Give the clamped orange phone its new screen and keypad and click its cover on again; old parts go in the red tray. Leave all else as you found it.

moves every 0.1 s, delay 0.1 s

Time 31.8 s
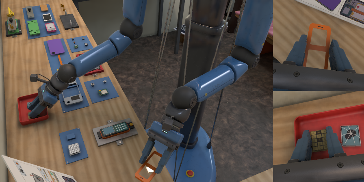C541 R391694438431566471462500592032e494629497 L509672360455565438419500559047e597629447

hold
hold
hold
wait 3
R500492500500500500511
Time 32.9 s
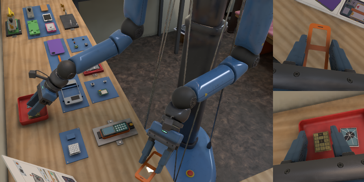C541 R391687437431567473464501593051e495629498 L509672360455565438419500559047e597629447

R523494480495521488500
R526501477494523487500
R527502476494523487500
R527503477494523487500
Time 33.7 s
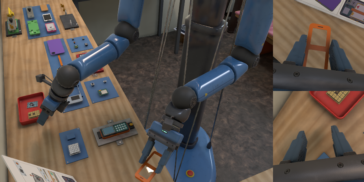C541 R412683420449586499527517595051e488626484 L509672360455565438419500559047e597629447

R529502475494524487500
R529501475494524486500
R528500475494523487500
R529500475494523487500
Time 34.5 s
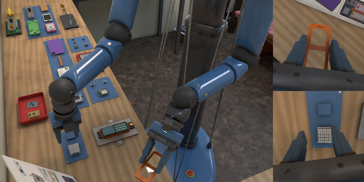C541 R439685397492600505589505546051e481618464 L509672360455565438419500559047e597629447

R504514495
R501509500499501499500
R500502501
hold
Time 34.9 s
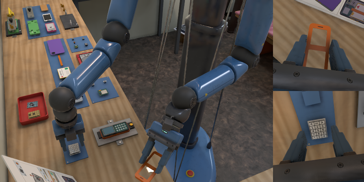C541 R443690394499600503593500536051e480616461 L509672360455565438419500559047e597629447

hold
R499504500500500501486
R499508500
R500510500
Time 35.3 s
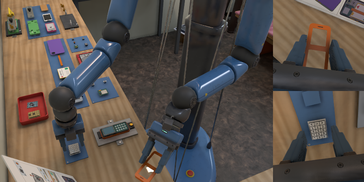C541 R443691394499600503593500536051e480616461 L509672360455565438419500559047e597629447

R500509500
R500505501
hold
hold
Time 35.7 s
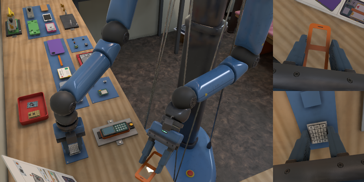C541 R443695394499600503593500536037e480615460 L509672360455565438419500559047e597629447

hold
R500500500500500500497
hold
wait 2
R500499500500500500497
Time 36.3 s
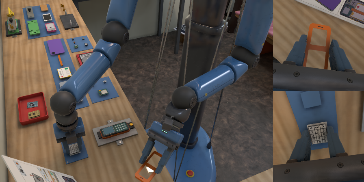C541 R443695394498600503593500536034e480615460 L509672360455565438419500559047e597629447

hold
R500500500500500500497
hold
R500499500500500500497
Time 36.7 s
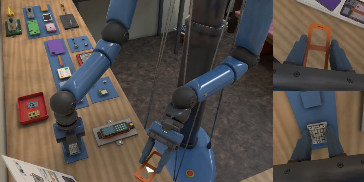C541 R443695394499600503593500536032e480615460 L509672360455565438419500559047e597629447

hold
hold
hold
R501492500
R502483501500499500500
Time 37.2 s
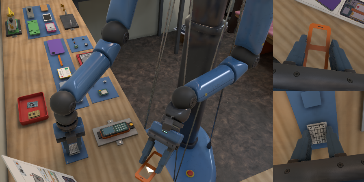C541 R443695394499600503593500536032e480615460 L509672360455565438419500559047e597629447

R508479505500492500500
R515480509500483500500
R521488512500477500500
R524496514501475500500
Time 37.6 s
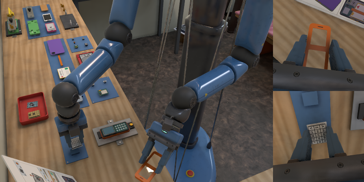C541 R446686396498600502588501548032e483619465 L509672360455565438419500559047e597629447

R524500515501474500500
R524500514500473500500
R524500514500473499500
R524500514500473499500
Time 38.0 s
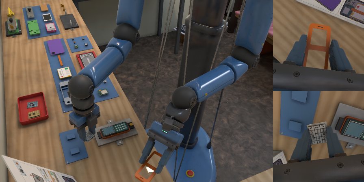C541 R457685402497600502562501578032e490624475 L509672360455565438419500559047e597629447

R524500514500474500500
R525500514500474500500
R524500514500473500500
R524500514500473500500
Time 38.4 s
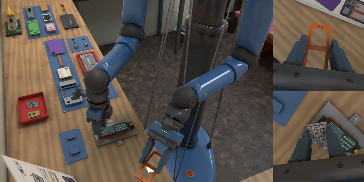C541 R467685409497600501526500597032e496627484 L509672360455565438419500559047e597629447

R524500514500474500500
R524501513500474500500
R523502513500474499500
R521504513500477499500
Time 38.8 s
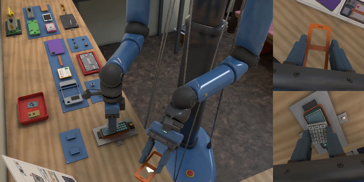C541 R478685415496600499484500599032e500629493 L509672360455565438419500559047e597629447

R514510508500486500500
R506515503500494500500
R501511501
hold
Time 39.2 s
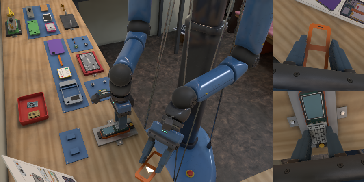C541 R484690419497600498461501592032e501629498 L509672360455565438419500559047e597629447

hold
hold
R500502499
R500504499
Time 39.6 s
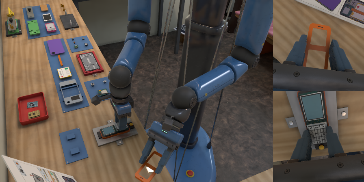C541 R484691419497600498462501592032e501629498 L509672360455565438419500559047e597629447

R500504500
R500504500
hold
hold
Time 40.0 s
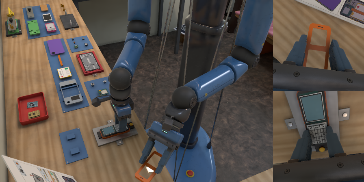C541 R484692418497600498462501592032e501629498 L509672360455565438419500559047e597629447

R500500500500500500509
hold
hold
hold
hold
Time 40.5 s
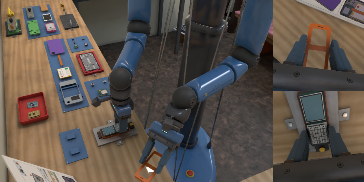C541 R484693418497600498462500592041e501629498 L509672360455565438419500559047e597629447

R500500500
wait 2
R500493500
R499485502500500501500 L499500501
R496478511499500505500 L496501508500502500500
R492475520497500509500 L491502517500505500500
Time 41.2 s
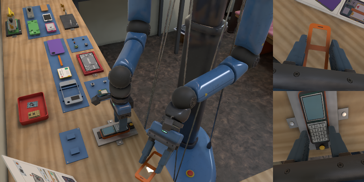C541 R484689419497600498462500592041e501629498 L509672360455565438419500559047e597629447

R489481529495500512500 L483504530500508500500
R487488535494500514500 L476506541500512499500
R486491537494500516500 L473508547500514499500
R485492537494501516500 L472508549501514500500
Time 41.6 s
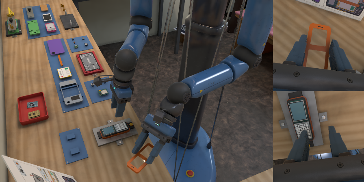C541 R479681430480598491462500592041e504629514 L502674372449565444427501568047e599629448

R485492536494501516500 L472508549501514500500
R486491536494500516500 L472508549501515499500
R487491536494500516500 L471508549501515499500
R486491536494500516500 L472509548501514500500
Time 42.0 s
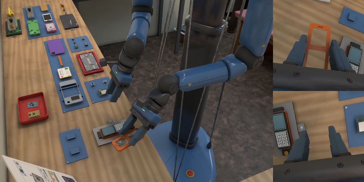C541 R473678445459590483462500593041e506623537 L490677391440566455440501580047e599629446

R486490535494500515500 L475513545501513500500
R488491533495500514500 L478516538501512500500
R491494524496500511500 L486518523501507500500
R494496514497500507500 L495517509500503500500
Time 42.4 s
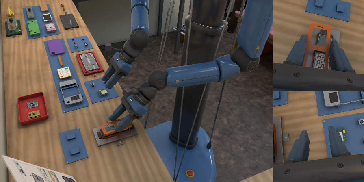C541 R467673462438574475462500592041e502613555 L477683413432566470460500592047e595629444

R498498506 L500511502
R500500502
L500500499
R500500500
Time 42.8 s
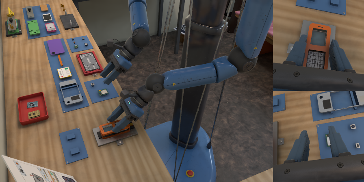C541 R465672466434570472462501592041e499610559 L476688415431566471462500593047e593630443

hold
hold
L500502500
L500504500
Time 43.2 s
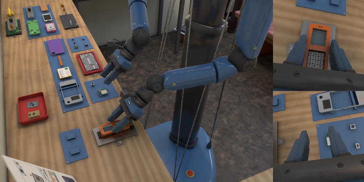C541 R465672466434570473462500592041e499611559 L476688415431566471462500593047e593630443

L500505500
L500505500
L500505500
L500504500
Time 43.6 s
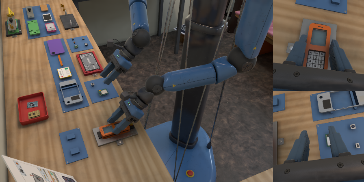C541 R465672466434570473462500592041e499611559 L476690415431566471462500593047e593630443

L500502500500499500500
hold
hold
L500503500
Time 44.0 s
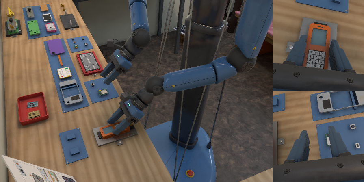C541 R465672466434570473462500592041e499611559 L476691415431566471461500592047e592630443

L500505500
L501507500
L501510500
L501512500
L502513500501500498500
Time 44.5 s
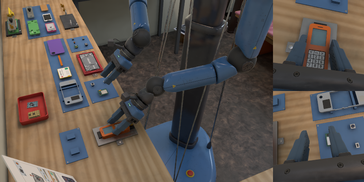C541 R465672466434570472462500592041e499610559 L476691415430565471462500592047e592629443

hold
L501513500
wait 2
L501509500
L501506500
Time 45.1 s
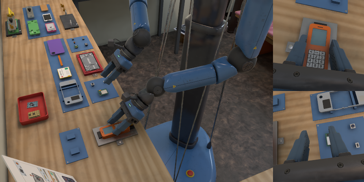C541 R465672466434570472462500592041e499611559 L476691415430565470462500592047e592629443

L500503500
L500500500
hold
L500499500
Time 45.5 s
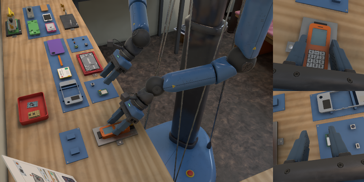C541 R465672466434570473462500592041e499611559 L476691415431566471462500592047e593630443

hold
hold
L500499500500500500513
hold
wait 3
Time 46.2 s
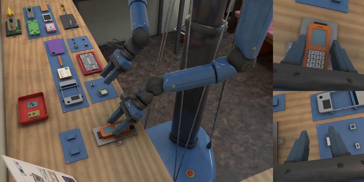C541 R465672466434570473462500592041e499611559 L476691415431566471462500592059e592630443

hold
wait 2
R500500500500500501540 L500495500500500500534
R500500500500500501540 L501488500
R500500500500500500540 L504478499
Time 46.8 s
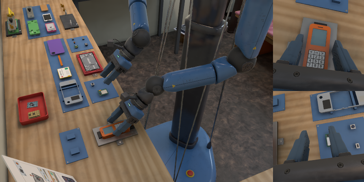C541 R465672466434570473462500593041e499611559 L476691415431566471462500592060e593630443

R500500500500500500540 L507470498
R501499500500500500536 L511467498500500501500
L513468497500500502500
R500500501 L511477497
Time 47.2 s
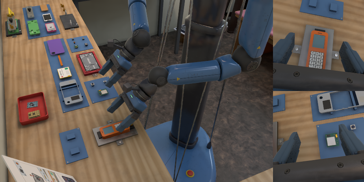C541 R465672466433569472462500592087e498611559 L479678415431566471462500592094e598629444

L507486498499500501500
L503493499
L501499500500500500500
L499500500
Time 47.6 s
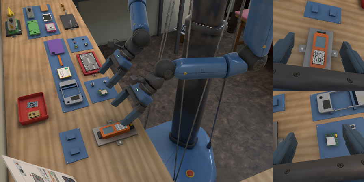C541 R465672466433569472462500592094e498611559 L483671414430565471462500592094e603629445

hold
hold
hold
hold
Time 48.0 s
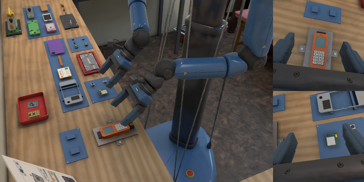C541 R465672466433569473462500592094e498611559 L482671414430565471462500592094e602629445

hold
hold
hold
hold
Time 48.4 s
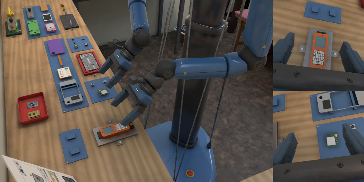C541 R465672466433569472462500592094e498611559 L482671414430565471462500592094e602629445

hold
hold
hold
hold
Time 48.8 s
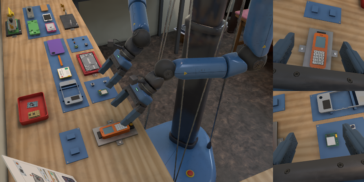C541 R465672466433569472462500592094e498611559 L482671414430565471462500592094e602629445

done
